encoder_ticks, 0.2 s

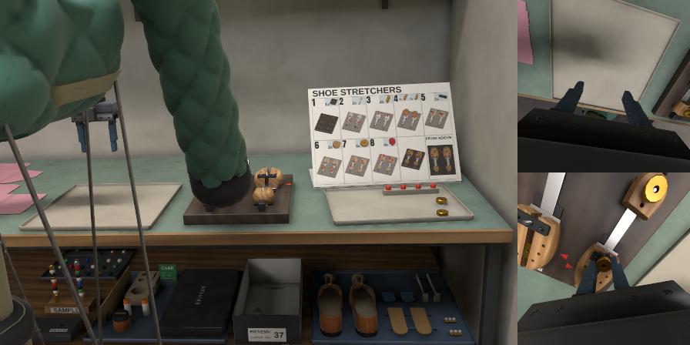R joints 25 -4 -27 80 8 -103 147, 771 47 87, 0 0 -100, -88 48 0, 25. L joints 46 60 -72 114 62 -79 71, 626 326 173, 0 0 -100, 30 -95 0, 70. Torso joints 946. Base. Camera -509 -624 507, 88 38 -29, 38 -92 -5
2330,2002,1737,2955,2137,874,3721,25,2576,2727,1224,3340,2752,1144,2850,70,946,0,0,2048

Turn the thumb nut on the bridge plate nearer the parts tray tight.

2330,2002,1737,2954,2137,874,3721,40,2576,2728,1224,3340,2752,1144,2850,70,946,0,0,2048
